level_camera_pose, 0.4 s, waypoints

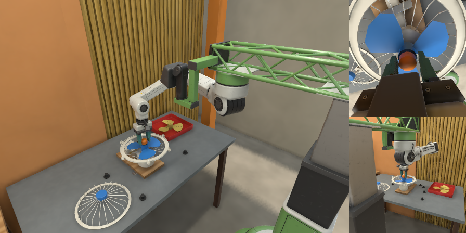R -183 684 965, 0 100 0, 80 0 60, 47. Base. Camera 873, 0 48 88, 100 1 0
R454671491500600500580500560047 B500500500

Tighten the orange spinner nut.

R454671491500600500568500574047
